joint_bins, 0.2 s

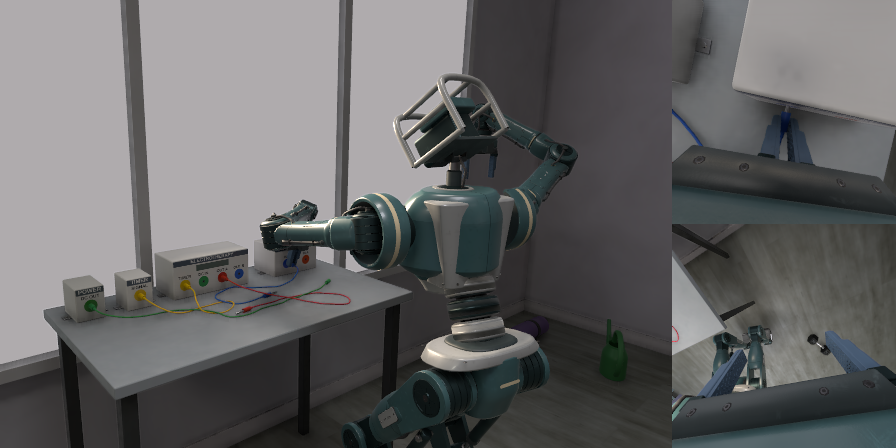R joints 164 63 -135 89 -61 115 -160, 359 -421 365, 0 0 -100, 0 -100 0, 110. L joints 79 25 -79 72 60 -81 59, 632 157 53, 36 8 -93, 21 -98 0, 11. Torso joints 274. Base. Camera -938 896 562, 85 -49 -21, -50 -87 2

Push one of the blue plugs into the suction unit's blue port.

128 128 128 128 128 128 128 255 129 125 128 121 127 131 124 0 128 128 128 128
